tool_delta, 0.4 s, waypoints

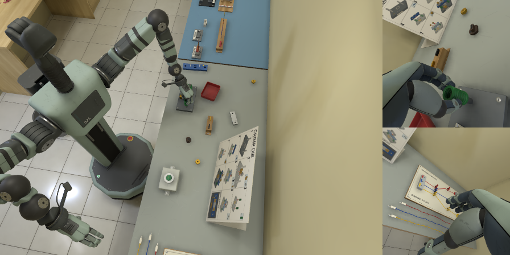R -344 854 62, 0 100 0, 83 0 -55, 81, tips 13 -10 103, 18 89 104, 3 90 105, -11 90 102. L -41 1163 758, -1 100 -3, -70 1 72, 18, tips 13 -23 104, 20 -53 105, 5 -53 105, -8 -36 47. Base. Camera 1241, -1 89 45, 100 1 0

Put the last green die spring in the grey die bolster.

R500500500 L499501528500500500485t500488497i499505498m500506498r500500500 B500500500
